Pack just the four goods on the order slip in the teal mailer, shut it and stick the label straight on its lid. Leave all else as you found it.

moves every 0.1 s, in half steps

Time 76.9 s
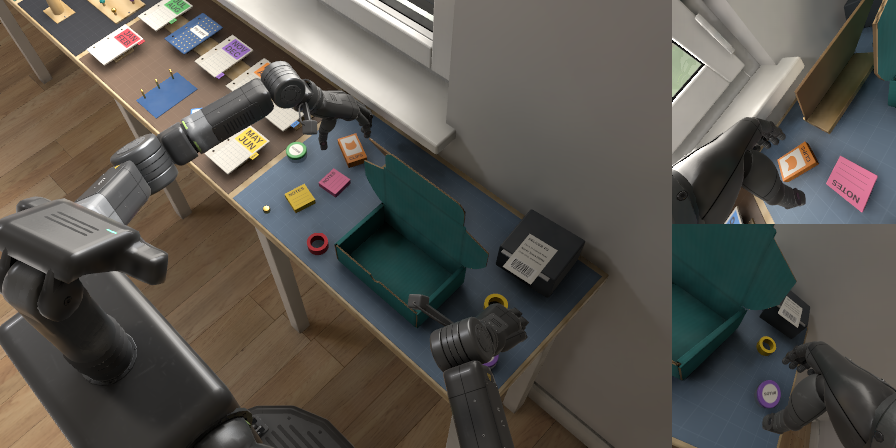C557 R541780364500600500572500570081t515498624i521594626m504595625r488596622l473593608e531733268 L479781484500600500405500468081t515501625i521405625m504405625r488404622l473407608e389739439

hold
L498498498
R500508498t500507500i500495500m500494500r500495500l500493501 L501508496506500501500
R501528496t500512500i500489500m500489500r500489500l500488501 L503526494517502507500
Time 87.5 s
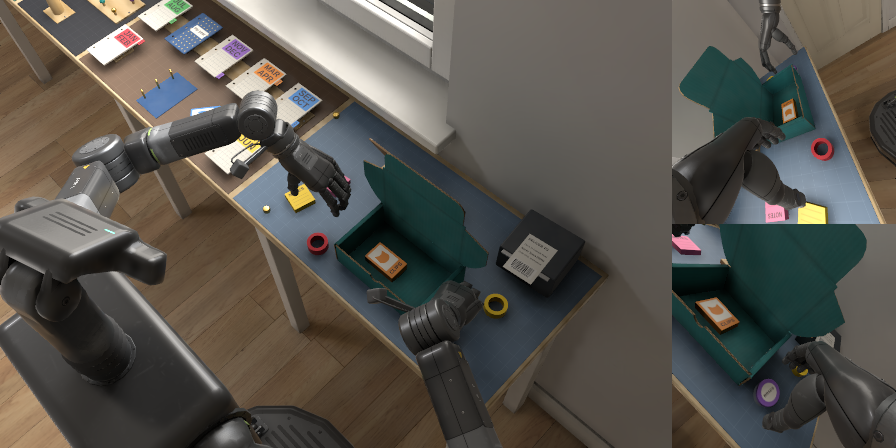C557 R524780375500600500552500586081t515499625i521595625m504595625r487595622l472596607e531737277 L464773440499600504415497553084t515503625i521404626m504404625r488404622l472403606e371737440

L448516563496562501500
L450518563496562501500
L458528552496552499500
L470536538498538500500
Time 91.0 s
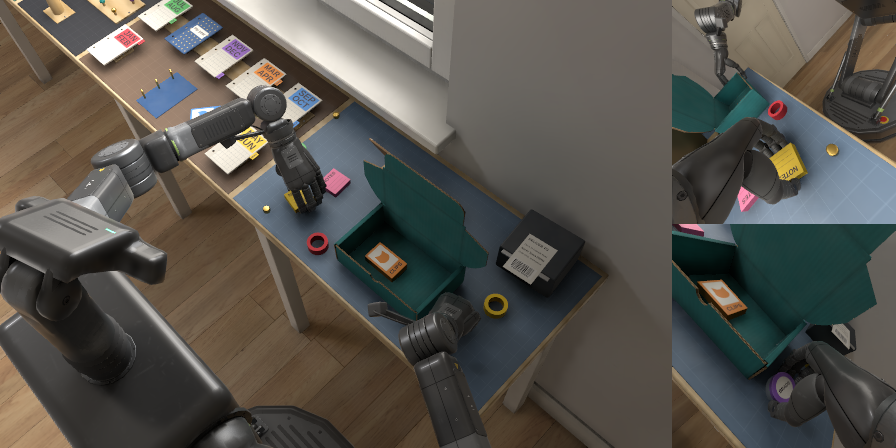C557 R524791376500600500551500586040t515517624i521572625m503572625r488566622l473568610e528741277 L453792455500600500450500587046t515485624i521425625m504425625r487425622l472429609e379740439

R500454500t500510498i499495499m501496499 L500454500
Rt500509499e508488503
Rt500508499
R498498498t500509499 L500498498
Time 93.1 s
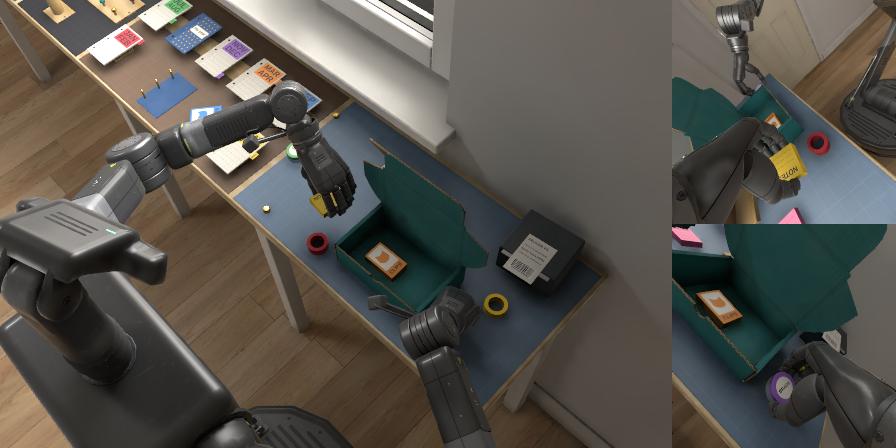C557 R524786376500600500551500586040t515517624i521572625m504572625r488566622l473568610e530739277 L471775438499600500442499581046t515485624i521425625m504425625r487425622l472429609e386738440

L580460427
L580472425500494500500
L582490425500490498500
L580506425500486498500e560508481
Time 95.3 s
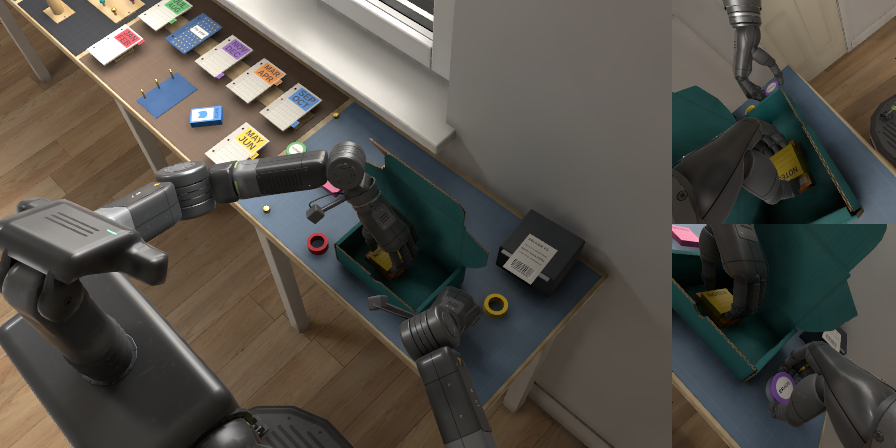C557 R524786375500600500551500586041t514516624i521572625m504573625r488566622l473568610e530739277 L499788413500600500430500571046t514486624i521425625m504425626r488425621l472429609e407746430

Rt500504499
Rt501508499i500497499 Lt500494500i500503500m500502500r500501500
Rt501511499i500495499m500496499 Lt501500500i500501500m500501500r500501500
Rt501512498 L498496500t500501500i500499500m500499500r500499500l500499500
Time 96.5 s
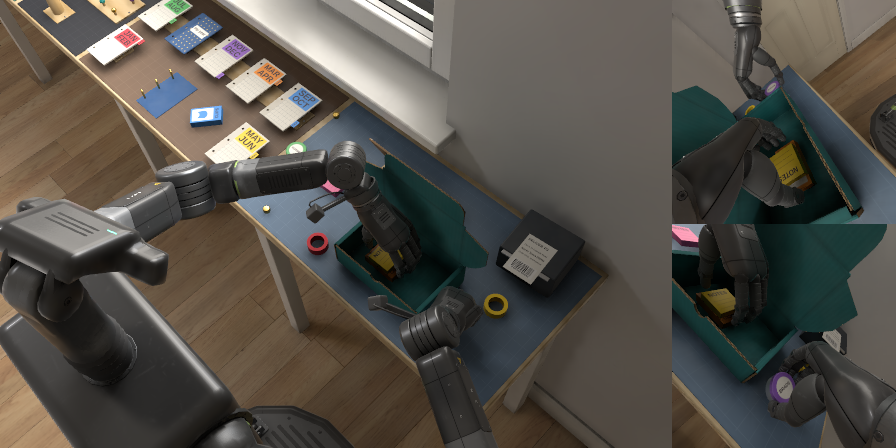C557 R524786375500600500551500586040t515517624i521571625m504572626r488566622l473567610e530739277 L499788413500600500430499571077t514500625i521407626m504407626r488407622l472406607e407746430

hold
Rt500506499i500497499m500496498
Rt500504500m500497499
Rt500504500i500498500 L496482499
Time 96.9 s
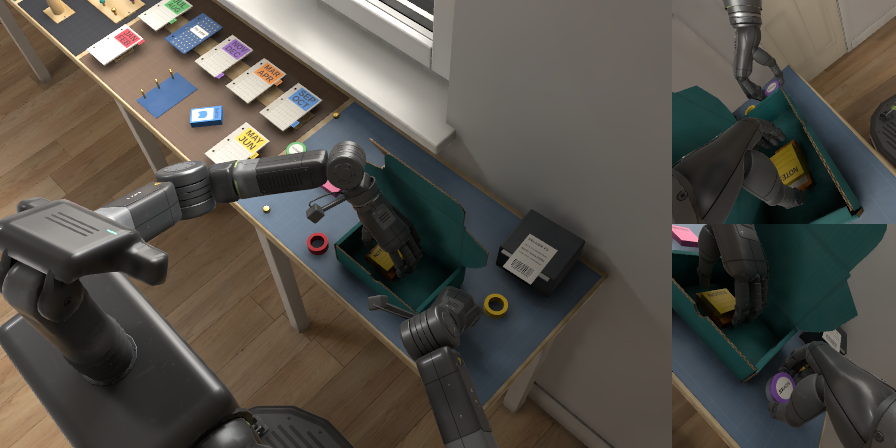C557 R524786375500600500551500586041t515516624i521571625m504572625r488566622l473567610e530739277 L499788413500600500430499571079t515500625i521407626m504407626r488406622l472405607e407746430

Rt500507499i500497499 L496458499
R502476502500510500500t500510499i500496499m501496499 L490434500500496500500
R507440507500524500500t500509499 L479426505500486500500
R500416524500530500500 L462436512500472500500
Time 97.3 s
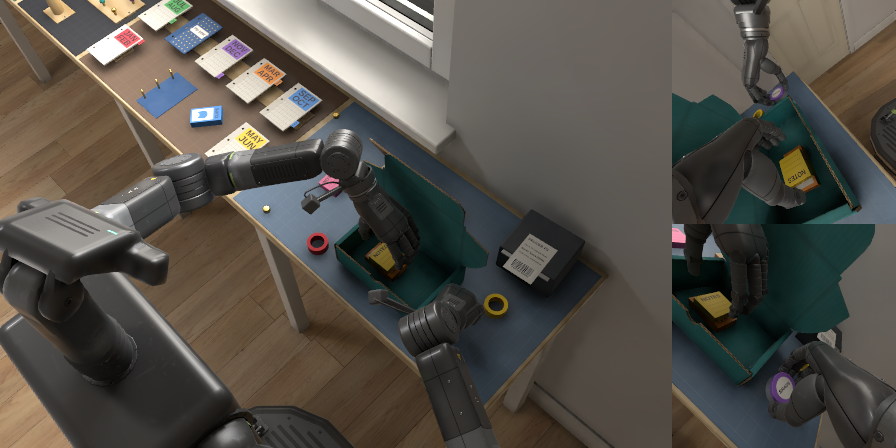C557 R525781376500600500557500582040t515516624i521571625m504572625r488566622l473567610e531738279 L497778413500600501428499569079t515500625i521407626m504407626r488406622l472405607e406743433

R483420548500524500500m500496499 L444454522500456500500
R461444571498516500500 L431474528498446500500
R449476583498512500500e487506613 L428482532498442500500
R443502586498510500500 L440486525500442500500
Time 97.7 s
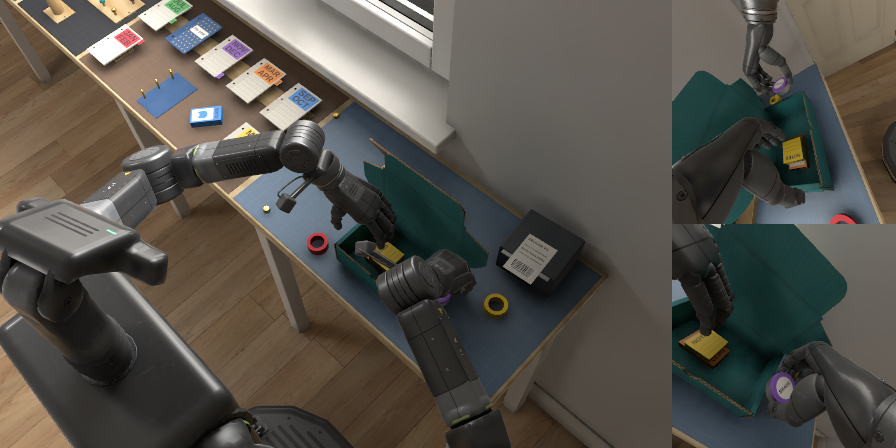C557 R520770388500600500567500574040t515516624i521571625m504572625r488566622l473567610e530738297 L485771419500600500409500541079t515500625i521407626m504407626r488406622l472405607e390743437

R445518585500512500500 L457490516500442500500
R453534568500510500500 L473496506500442500500
R471554542 L481498503500442500500
R487570516 L486498502500442500500
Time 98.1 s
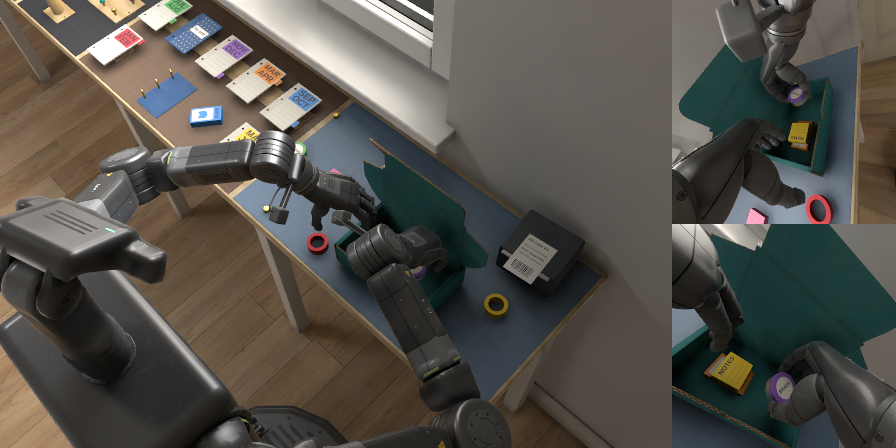C557 R511777402500600499572501570040t515516624i521571625m504572625r488566622l473567610e524743313 L478770421500600500400500503079t515500625i521407626m504407626r488406622l472405607e381744437

R496576501e483528489 L486500500500442500500
R499566496e490522486 L484502502500442500500
R501550496 L475508504500442500500
R500528498 L464516511500442500500
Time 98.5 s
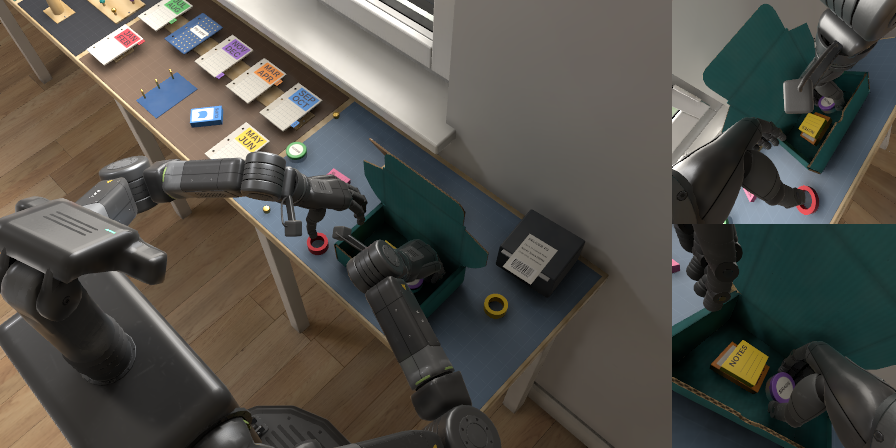C557 R510790402500600499572501570040t515516624i521571625m504572625r488566622l473567610e521747311 L475771422500600500407500464079t515500625i521407626m504407626r488406622l472405607e380748434

R498510500 L451524515500442500500e476516486
L449534517500448502500
R498498498 L458544512500460502500
L473540506500474500500
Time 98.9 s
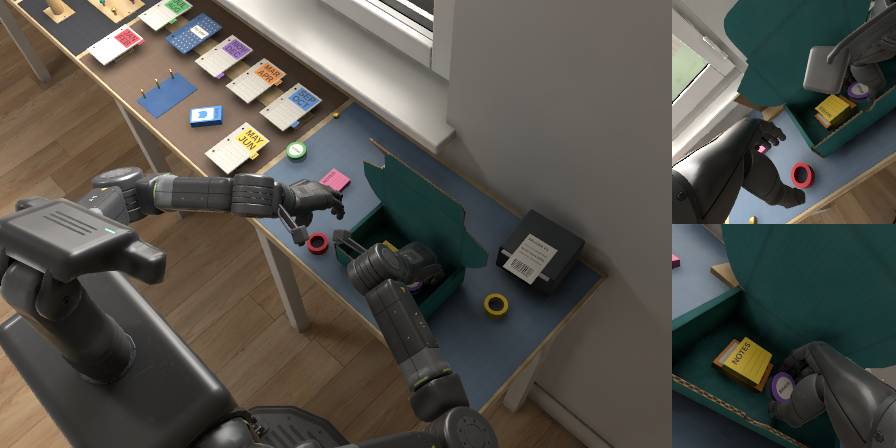C557 R510792403500600499572501570040t515516624i521571625m504572625r488566622l473567610e520748311 L466778426500600500425500434079t515500625i521406626m504407626r488406622l472405607e374751431

L488522502
L496504499502498500500
hold
hold
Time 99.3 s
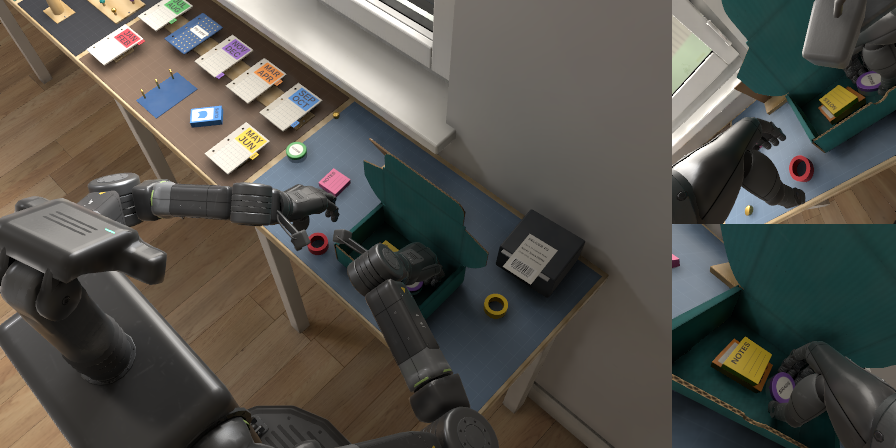C557 R510792403500600499572501570040t515516624i521571625m504572625r488566622l473567610e521748311 L464781426500600500428500430079t515500625i521407626m504407626r488406622l472405607e373753430

hold
Rt501508499
hold
L503498496
hold
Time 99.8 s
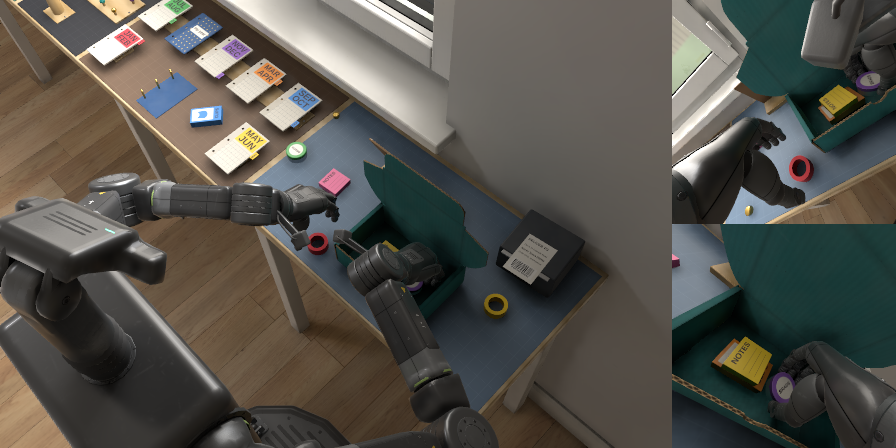C557 R510792403500600499572501570040t516516624i521571625m504572625r488566622l473567610e521748311 L464781426500600500428500430079t515500625i521406626m504407626r488406622l472405607e373753430

hold
hold
Rt500507499i499497500m500497499 L501516496t500499500i500502500m500502500r500503500l501510503
R500496498t500502500i500499500m500499500 L503536494t500493500i500507500m500508500r500508500l501516503
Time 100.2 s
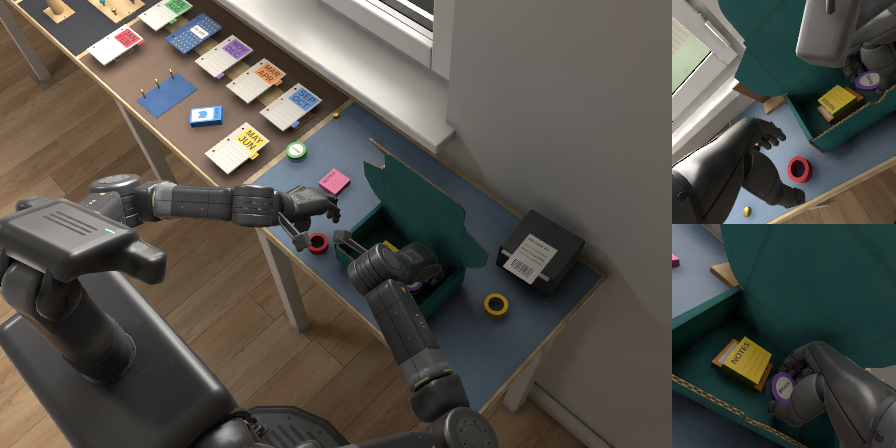C557 R510792403500600499572501570041t516516624i521572625m504572625r488566622l473567610e521748311 L465783426500600500428500430077t515499625i521408626m504408626r488408622l472411609e373753430

R500494498t500499500i500501500m500501500r500501500l500501500 L501550494t500489500i500511500m500511500r500512500l500517502
R500490498t500499500m500501500r500502500l500502500 L500548498t500490500i500511500m500512500r500512500l500512500
R498470498t500498500i500502500m500502500r500503500l500503500 L500540498t500490500i500511500m500512500r500512500l500503500
R499444496t500498500i500502500m500503500r500503500l500503500 L500528498t500491500i500512500m500511500r500510500l500502500
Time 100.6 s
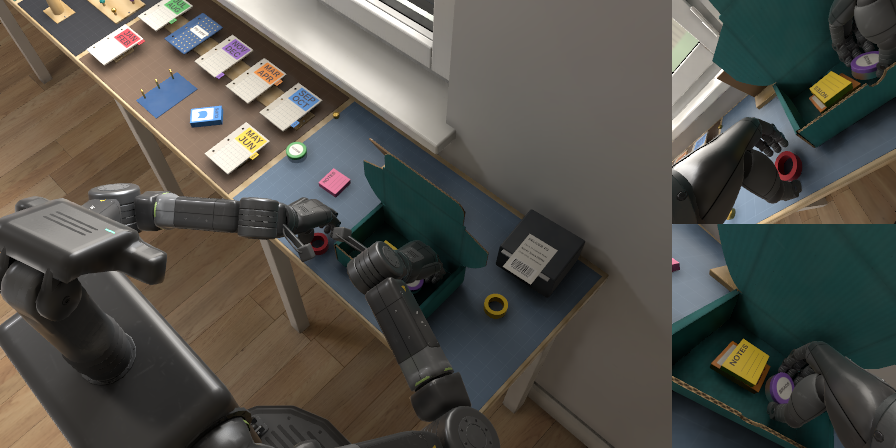C557 R510788403500600499572501570045t516514624i521573625m504574626r488568622l473570610e521747311 L465792426500600500428500430049t515486625i521422626m504423626r488424622l472425610e371756427

R501418492502498498500t500495500i500507500m500507500r500507500l500507500 L498514498t500490500i500505500m500506500r500505500
R504410484502494498500t500493500i500511500m500510500r500512500l501513500 L498504498t500500499r500503500
R513426470503476496500t500496500r500512500l500513500e536462465 Lt500497499i500503499m500503499r499506500l500506500
R521452457503456494500r500511500e543462430 Lt500495499i500505499m500505499
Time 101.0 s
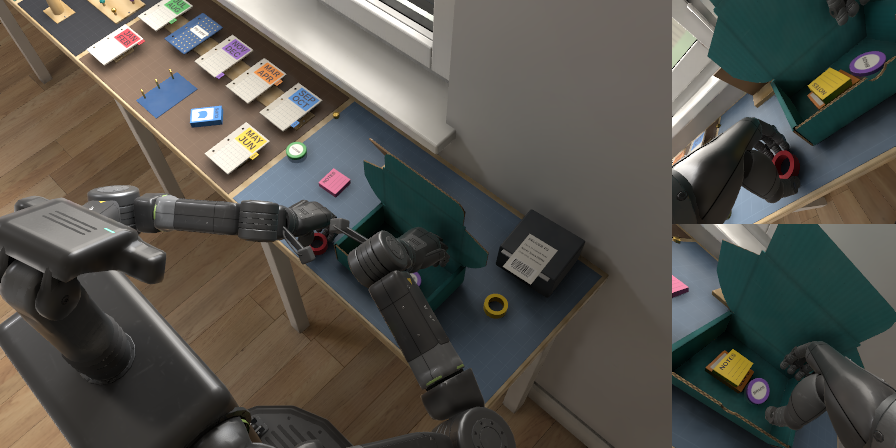C557 R512773399502600501564498577061t515508625i521584625m504584626r488581622l473584610e525742309 L465793426500600500428500430040t516482624i521428625m504427626r487431622l472429610e371756427

R528476446505446493500l499505499e543466405 Lm500503499r500504500
R531482444505442493500 Lt500497500i500501500
R528484450505442491500 Lt499496500i500502500m501505499r500503500l500502500
R520486463507444491500 Lt499494499
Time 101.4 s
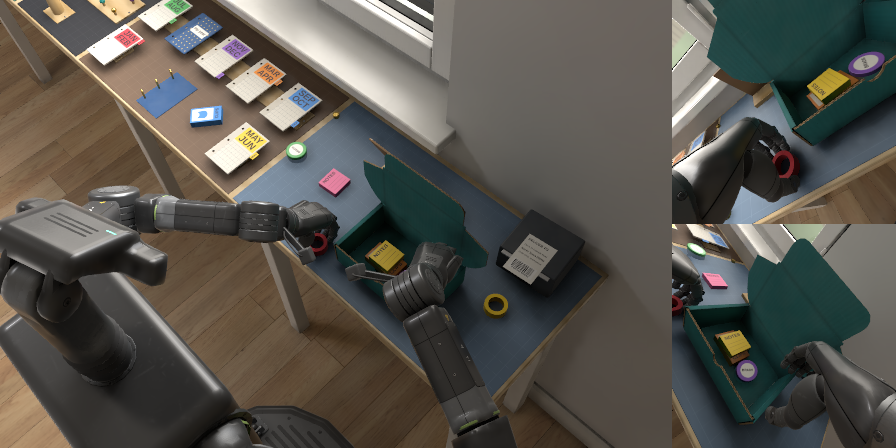C557 R517770389507600506530492595061t515508624i521585625m504585626r488585622l472587609e533735291 L465793425500600501428500430038t515482624i521431625m504428626r487434622l472432610e371757427

R517492470507444493500 Li500502500
R514494472505444493500 L500494500t500492499i500502500
R516494472505444491500 L500472500m500505499
R516496472505444491500 L500450498t500492499i500503500m500506499r500501500l500502500e512482516
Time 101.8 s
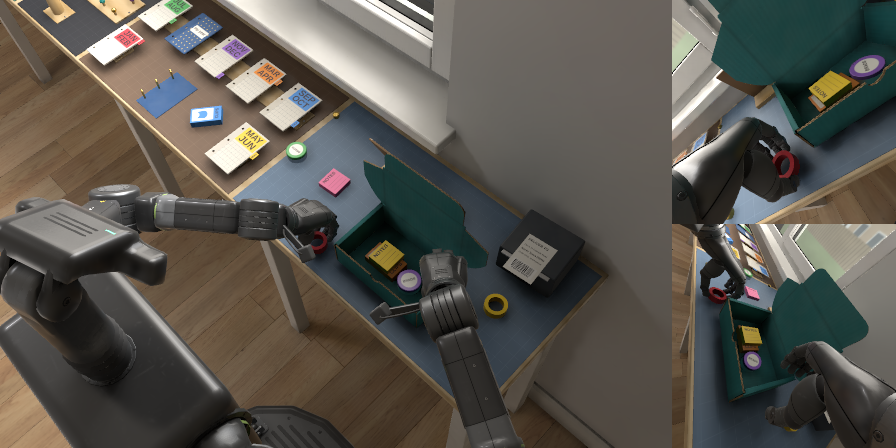C557 R521769384508599513491488599061t515508624i521585625m504585626r488585622l472587609e535729279 L465790425500600501428500430037t515481624i521431625m504428626r487435622l472433610e371756427

R521496469505442493500 L498456500
R524496463505442493500 L498480500t500494499
R528496460505442491500 L498496500t500495499i500501499
R528496460505442491500 Lt500496500m500505499
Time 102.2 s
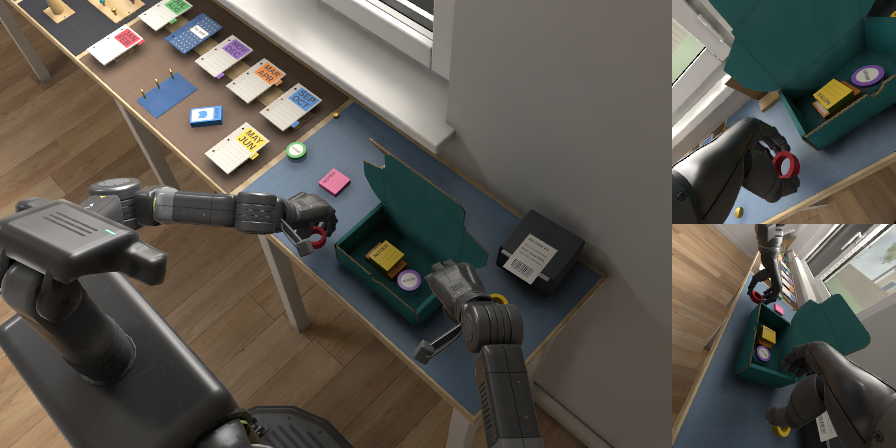C557 R526769377508598520454486588061t515508624i521585625m504585626r488585622l472587609e535724271 L465786425500600501428500430037t515482624i521432625m504429626r487436622l472435610e372754429

R528496460505442491500 Lm500504499
R524496463505446493500 Lt500494500
R514498476505464495500 Lt500494499
R505498491 Lt500495499
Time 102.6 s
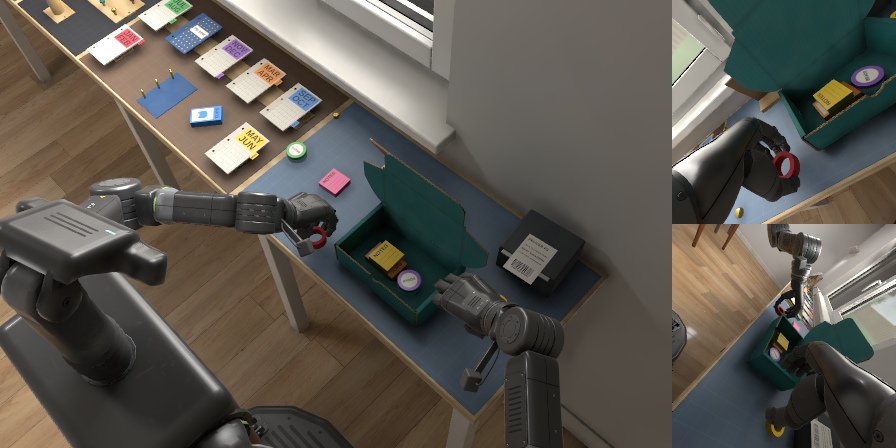C557 R530768371505597525429486569061t515508624i521585625m504585626r488585622l472587609e535724269 L465786425500600501428500430037t516482625i521432625m504429626r487436622l472435610e372754429

Lt500496500i500500501
R498498500 Lt500496500
hold
hold
Lt499497499m500503499
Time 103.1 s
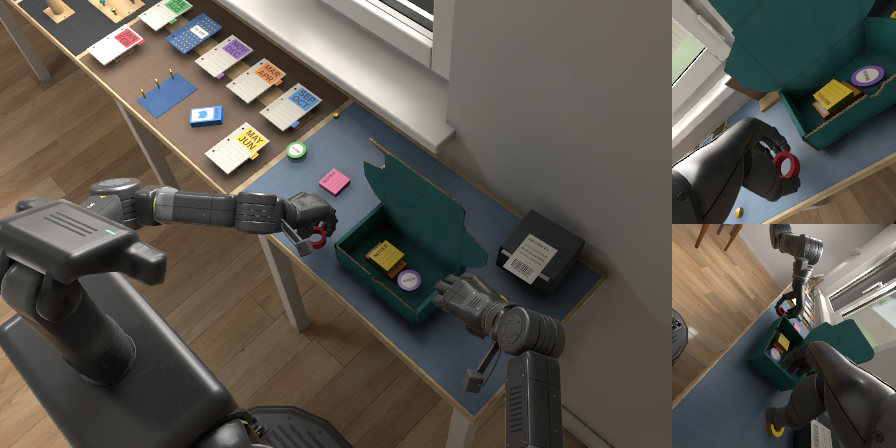C557 R530768371505597525429486569061t515508624i521585625m504585626r488585622l472587609e535724269 L465786425500600501428500430037t516482625i521431626m504429626r487436622l472435610e372754429

hold
hold
R498496502 L498500502t500497500
hold
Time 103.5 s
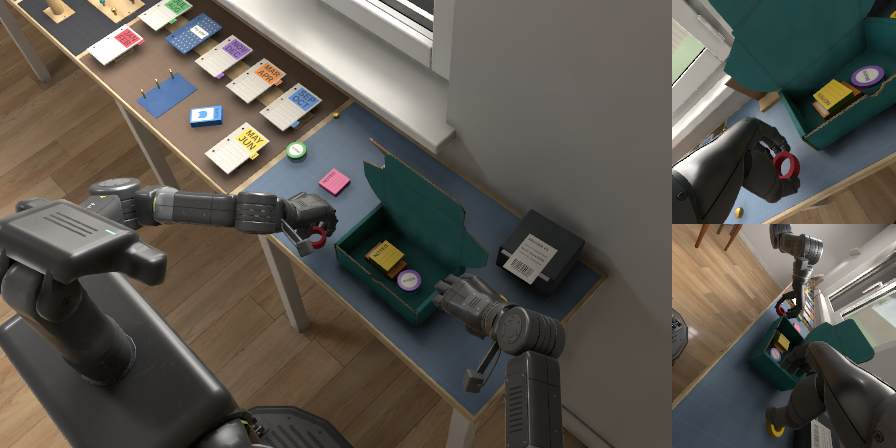C557 R530768371505597525429486569061t515508624i521585625m504585626r488585622l472587609e535724269 L465786425500600501428500430038t516483624i521431626m504429626r487436622l472435610e372754429

hold
Lt500497500i500499500
hold
hold
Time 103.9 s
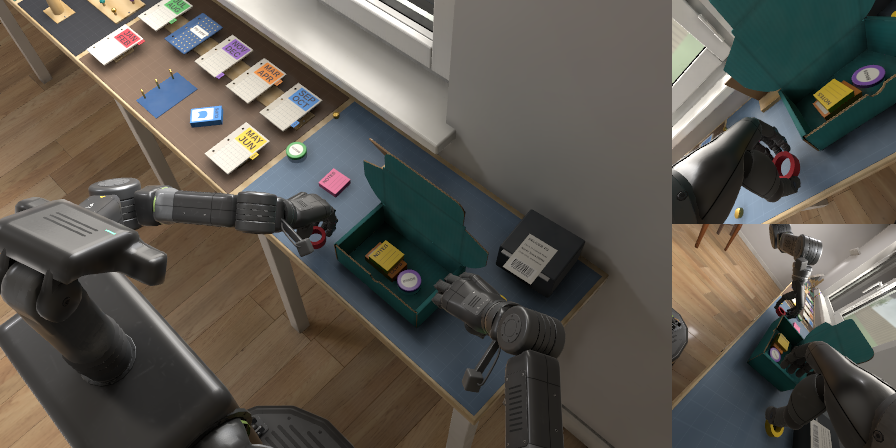C557 R530768372505597525429486569061t515508624i521585625m504585626r488585622l472587609e535724269 L465786426500600501428500430038t516483625i521431626m504429626r487436622l472435610e372754429

L512458502500506500500t500493499i500502499
L530422502500514500500t500488498i500504499m500505499
L554408492500522500500t500486498i500505499
L568430476500524500500m500506498
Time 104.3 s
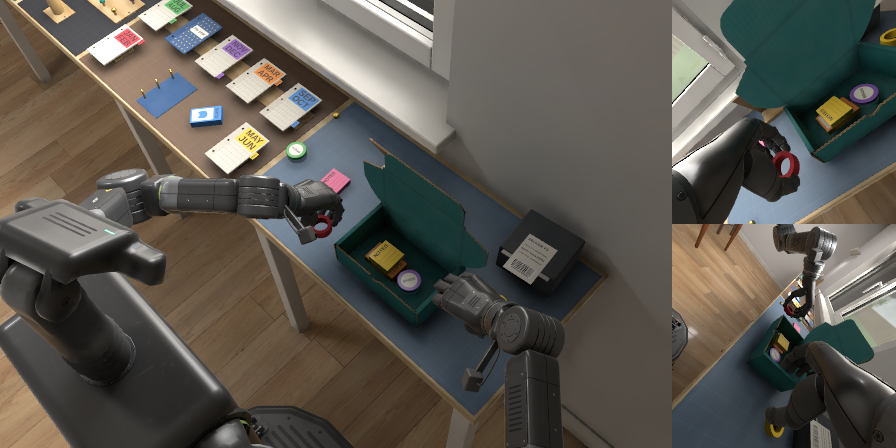C557 R530768372505597525429486569061t515508624i521585625m504585626r488585622l472587609e535724269 L470775426500600501423500436036t516481624i521432625m504428626r487436622l472435610e379751432

L583458462500520500500t500487498i499506499m500508498r501502499l500501500
L588480451500514500500
L589500445500510500500m501508498
L590506443500508500500e591502471
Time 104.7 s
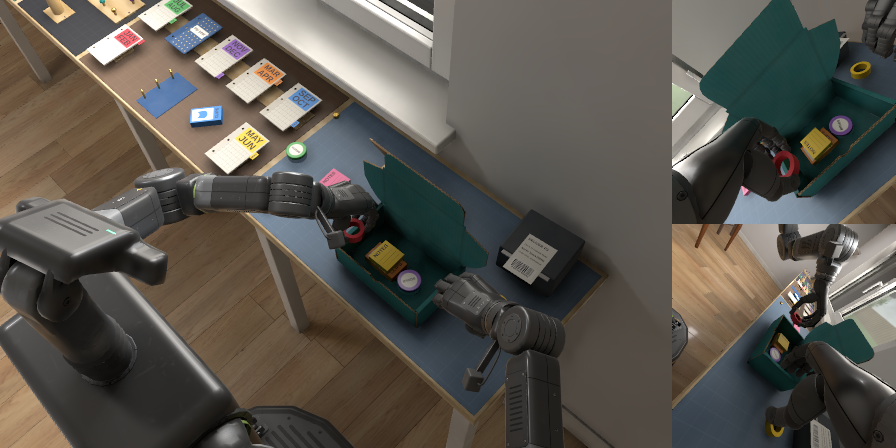C557 R530768372505597525429486569061t515508624i521585625m504585626r488585622l472587609e535724269 L488770417500600500416500445035t516481625i521433625m503429626r488437621l472436610e398751430

R496498499 L588512442500508500500e588500469
L586512442500508498500e582498464
L581522445500506498500e573502460
L570530454500506498500
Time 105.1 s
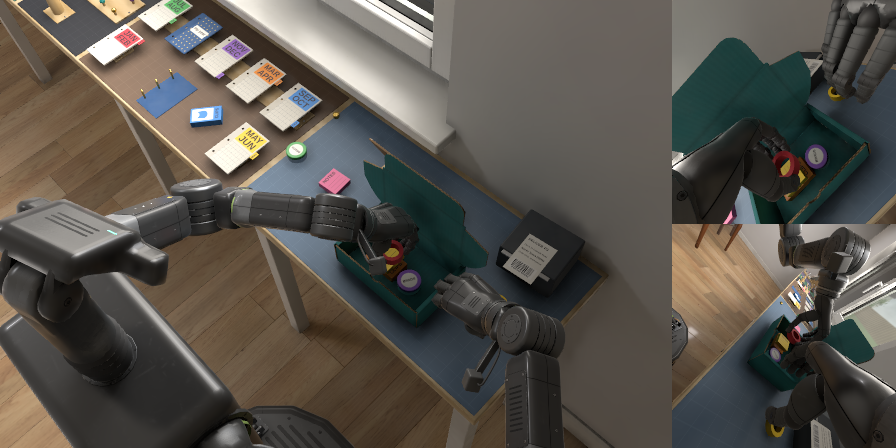C557 R530768371505597525429486569061t515508624i521585625m504585626r488585622l472587609e535724269 L505773405499600501414500450035t516481625i521433625m504429626r488437621l472436610e415751422

L543552472
L516564488
L498560500t498487498i500505499r500501500
L494542501
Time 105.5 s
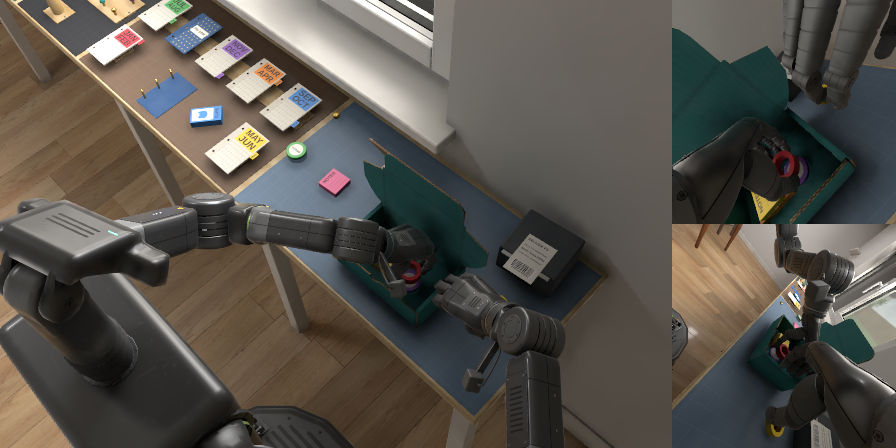C557 R530768371505597525429486569061t515508624i521585625m504585626r488585622l472587609e535724269 L511785401499600500413500451035t516481625i521433625m504429626r488436621l472436610e417754417

L496520501
L498506500
hold
hold
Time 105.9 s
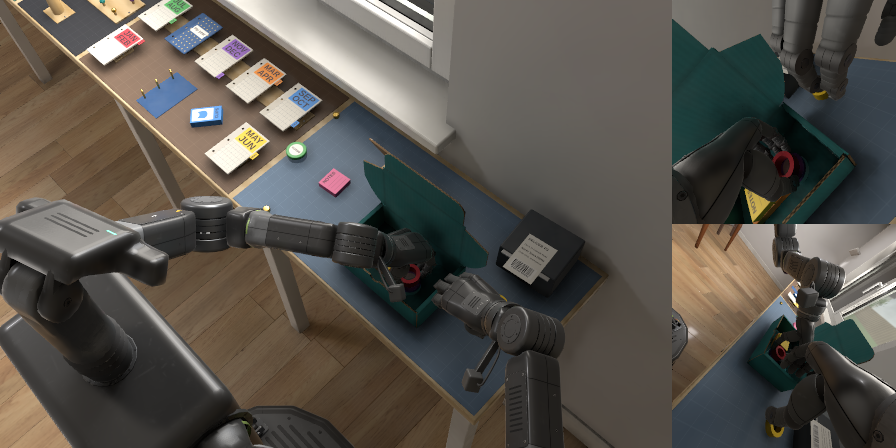C557 R530768371505597525429486569061t515508624i521585625m504585626r488585622l472587609e535724269 L511787402500600501413500451035t515481625i521433625m504429626r488436622l472436610e416755417

R498498500
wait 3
Lt500494499i500502500m500504499r500501500
Lt500501500i500501500m500501500r500501500
L498496500i500499500m500499500r500499500l500499500
Lt500501500i500498500m500498500r500498500l500498500
Lt500501500i500497500m500497500r500497500l500497500
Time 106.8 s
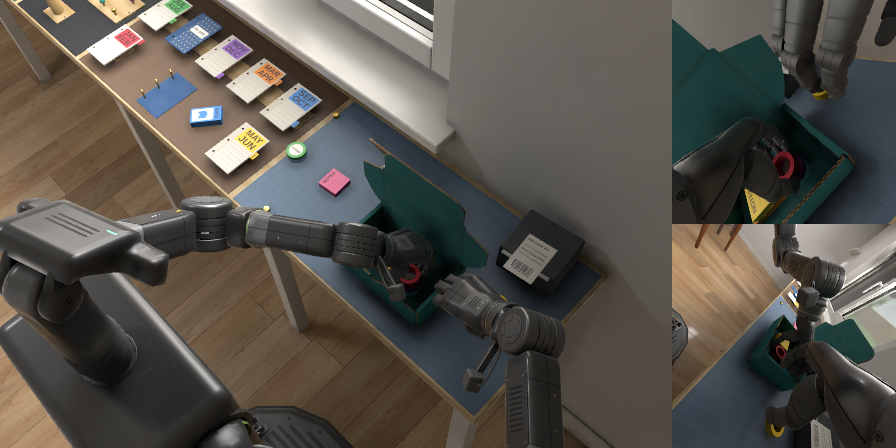C557 R530768371505597525429486569061t515508624i521585625m504585626r488585622l472587609e535724269 L511787402500600500413500451039t515483625i521431626m504427627r487435622l472434610e416755417

Lt500502500i500497500m500497500r500496500l500496500
Lt500506500i500490500m500492500r500489500l501489500
Lt500508500i500487500m500490499r500483500l499482500
Lt500505500m500493499l500484499
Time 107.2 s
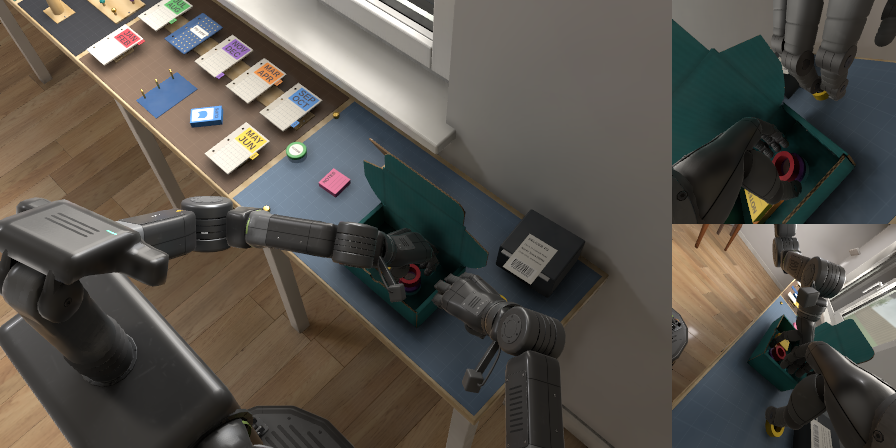C557 R530768371505597525429486569061t515508624i521585625m504585626r488585622l472587609e535724269 L511787402500600500413500451056t515490625i521420626m504418626r487421622l472419610e416755417

Lt500501500
hold
hold
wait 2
L496482499
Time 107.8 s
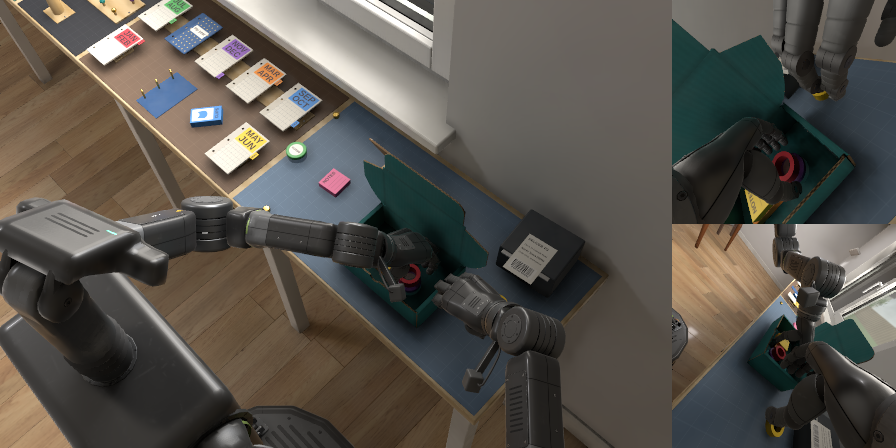C557 R530768371505597525429486569061t515508624i521585625m504585626r488585622l472587609e535724269 L511787402500600500413500451058t515490625i521417626m504417626r487416622l472414609e416755417

L496454499
L492424501500494498500
L484402502503484494500e520472513
L473392506505476495500e520468515
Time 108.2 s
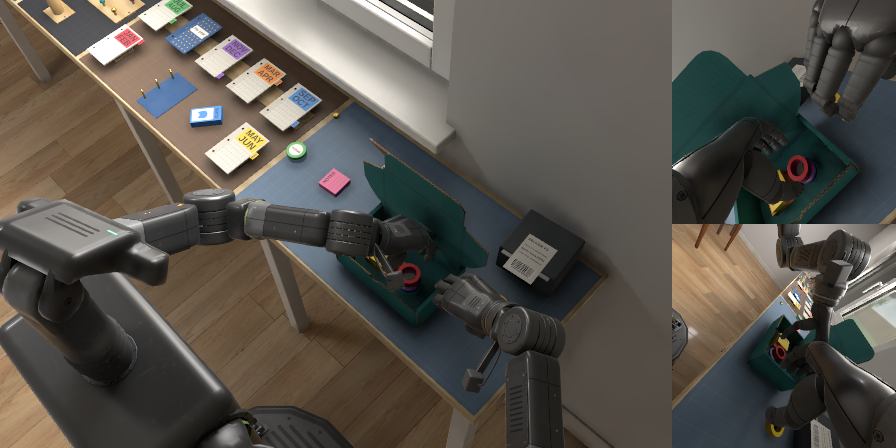C557 R530768371505597525429486569061t515508624i521585625m504585626r488585622l472587609e535724269 L509772402502600501416503446058t515490625i521417626m504417626r487416622l472414609e419752419

L467386515505474493500e520452527
L464388521505476495500e518428545
L466388527505476495500e517416549
L474412522505480497500e515436533
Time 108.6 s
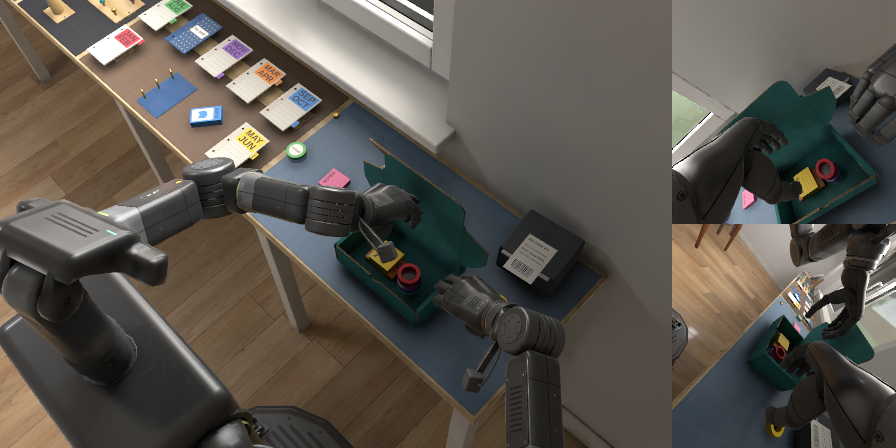C557 R530768371505597525429486569061t515508624i521585625m504585626r488585622l472587609e535724269 L503751406506600506427508432058t515490625i521417626m504417626r487416622l472414609e422740426

L486450512
hold
L498498500500500500500
hold
hold
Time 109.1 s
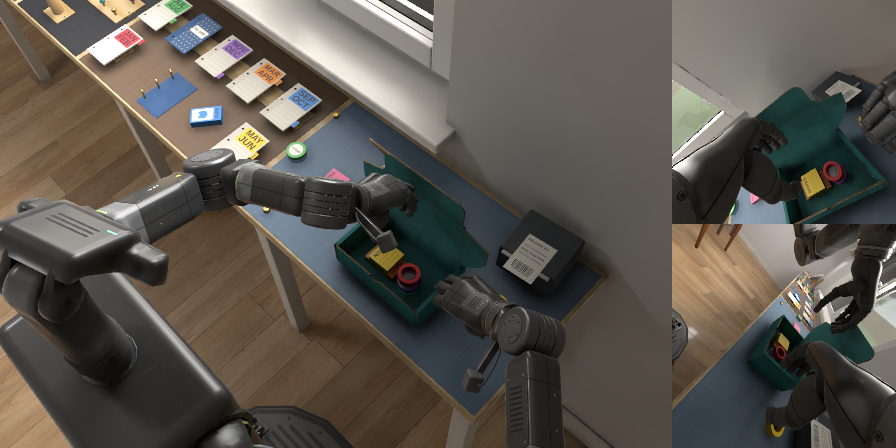C557 R530768371505597525429486569061t515508624i521585625m504585626r488585622l472587609e535724269 L503747407506600506429509430058t515490625i521417626m504417626r487416622l472414609e423736428

L496498499
R493500505t500503500i500497500m500497500r500497500l500496500 L498492500t500497500i500503500m500503500r500503500l500505500
R476510527t500505500i500495500m500495500r500495500l500494500 L506458503t500495500i500505500m500505500r500505500l500507500e514458512
R454520552498498500500t500505500i500495500m500495500l500494500 L515422510t500495500i500505500m500505500r500505500l500507500e523418524
R442528566t499505500i500495500m500494500r500495500l500494500 L529404525t500496500i500505500m500506500r500505500l500507500e524396526
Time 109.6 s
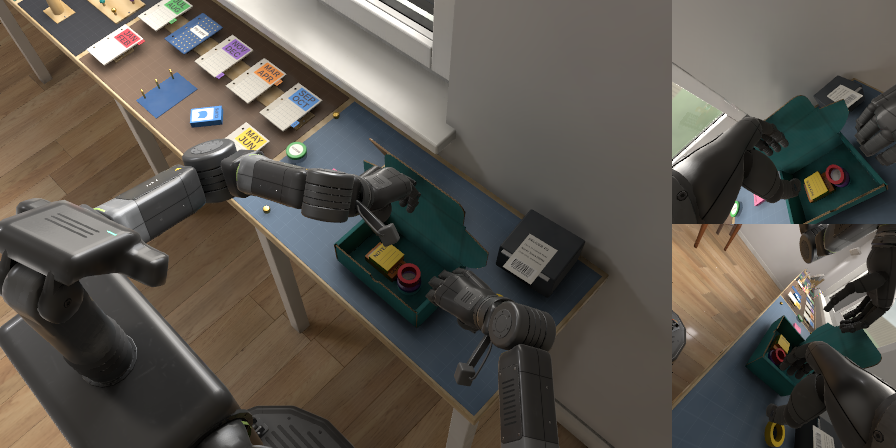C557 R526770376505597525429486569053t516512625i521580625m504580626r488581622l472581609e535726273 L504740407506600507429509430050t515486625i521422626m504421626r487421622l472420609e426729430

R442530566t499504500i500495500m500494500r500495500l500494500 L538414540t500496500i500505500m500506500r500505500l500507500e519398519
R457536546500500500500t500504500i500495500m500494500r500495500l500494500 L553448554t500496500i500505500m500506500r500505500l500506500e517424509
R476540525t500504500i500495500m500494500r500495500l500494500 L558482559t500495500i500506500m500506500r500505500l500506500
R491542507t500504500i500495500m500494500r500494500l500494500 L544518543t500495500i500506500m500506500r500506500l500505500
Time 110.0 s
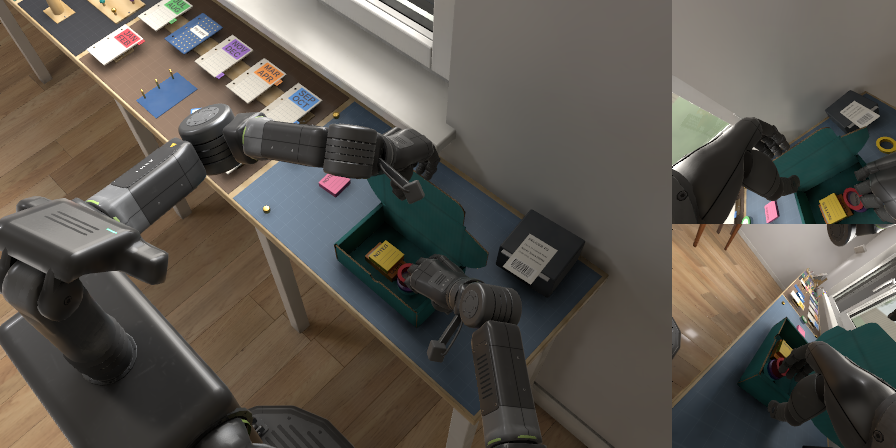C557 R518778386505597524429487569041t515517625i521574625m504573626r488575622l472574609e534731283 L514729417505600506429508430038t515481625i521428626m504428626r487427622l472429609e429713432

R496538501t500504500i500495500m500494500r500494500l500494500 L523534522t500494500i500506500m500506500r500506500l500506500
R496524499t500505500i500495500m500494500r500494500l500495500 L505546507t500494500i500506500m500506500r500506500l501505500
R498508500t500505500i500495500m500494500r500494500l501495500 L499544504t500494500i500506500m500506500r500506500l501505500
Rt500505500i500495500m500494500r500494500l501495500 L497528504t500494500i500506500m500506500r500506500l500504500
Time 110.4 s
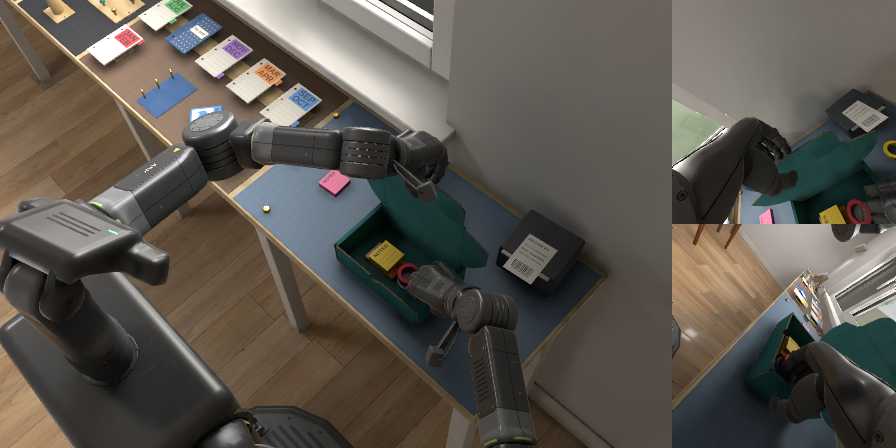C557 R518783386505597524429486569029t515523625i521568625m504565626r488567622l472567609e533733283 L518737420506600506429509430023t515474625i521436626m504436626r487435622l473435609e429717431

Rt500505500i500495500m500494500r500494500l500495500 Lt500494500i500506500m500506500r500506500l500504500
Rt500505500i500495500m500494500r500494500l500496500 Lt500494500i500506500m500506500r500506500l500504500
Rt500506500i500495500m500494500r500494500l500496500 Lt500494499i500506499m500506499r500506500l500504500
Rt500506500i500495500m500494500r500494500l500495500 Lt499494499i500506499m500506499r500506500l500504500
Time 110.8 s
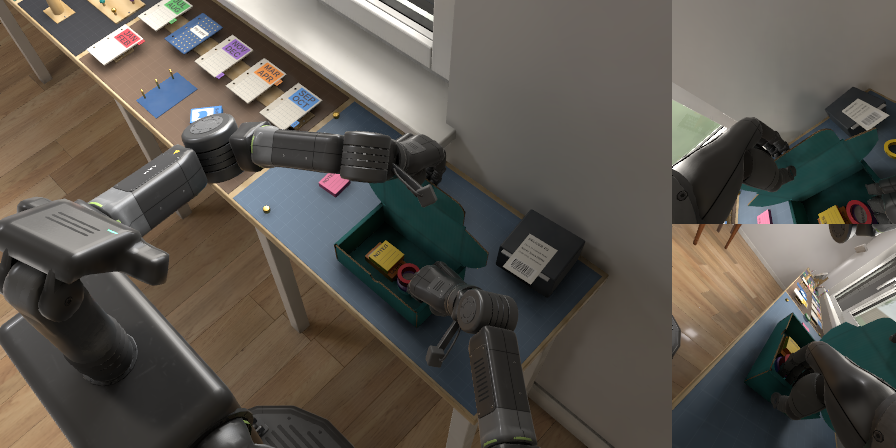C557 R518783386505597524429486569016t515529625i521561626m504558626r488560622l472561609e533733283 L518739420506600506429509430008t516467625i521443626m504444626r487442622l472441609e428719431

Rt500506500i500494500m500494500r500494500l500495500 Lt499494500i500506500m500506500r500506500l500504500
Rt500506500i500494500m500499499r500494500l500495500 Lr500505500l500504500
Rt500501500i500494500r500497499l500496500 Lt500499500i499501500m500501500r500504499l500505500
Ri500494500r500499499 Lt501493497i499502498m500501498r500505499l500506500
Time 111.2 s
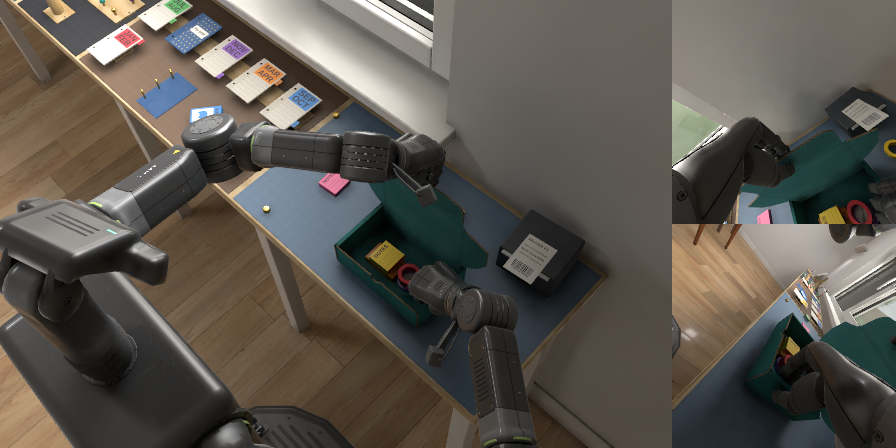C557 R518783386505597524428486568008t515533625i521555626m504556626r487555623l472555609e533733283 L518739420506600506429509430001t515464625i521448626m504448626r487448622l472446609e428718431

Rt500509497i499497498m501495498r500497499l500496500 Lt502486494i499505497m501503497r500503499
Rt501516495i499494497m501493498 Lt502482493i500507497m501504498
Rt502521493i499493496m500493498r501496499 L498498500503498496500r501503499l501501500
R496498499m500494498r501495498 L496504499519498481500
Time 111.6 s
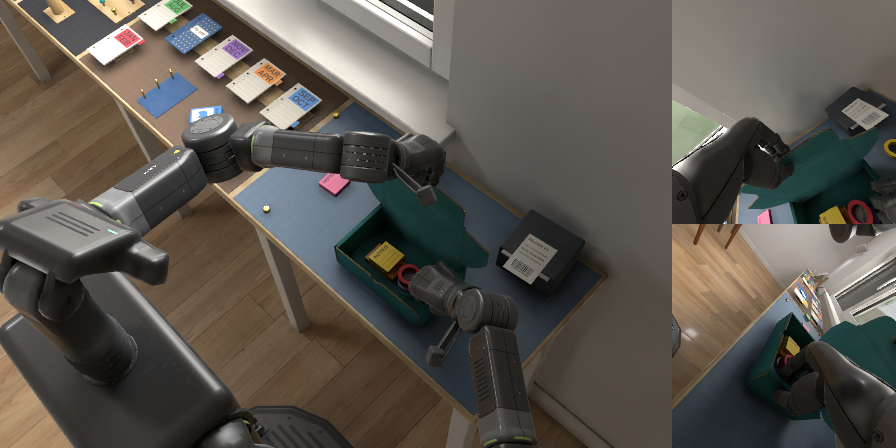C557 R518783386505597524428487568005t515534625i521554625m504554626r487555623l472551609e533733283 L518739420506600507429509430000t515462624i521449625m504449625r487449622l472449609e428719431

L492512497536500465500l501502499
L484516487545500454500
L477522480548500451500
L473528478548498451500l502504499
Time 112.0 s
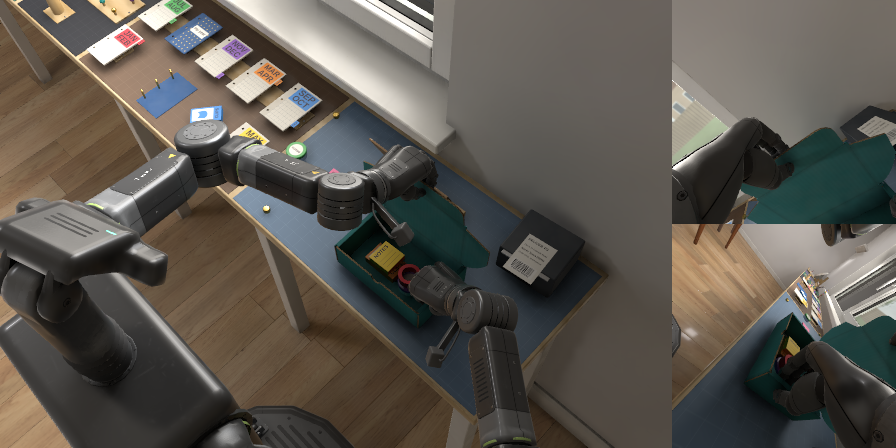C557 R518783386505597524428487568005t515534625i521554625m504554626r487555623l472551609e533733283 L517739419533589533436546439000t515462624i522449625m505449625r487449623l471446610e422725434

L475536478546498450500
L478542483543498454500t502484494i499508497m500504498r501505498l501505499
L480546485541498456500
L483550489540498460500e485548482
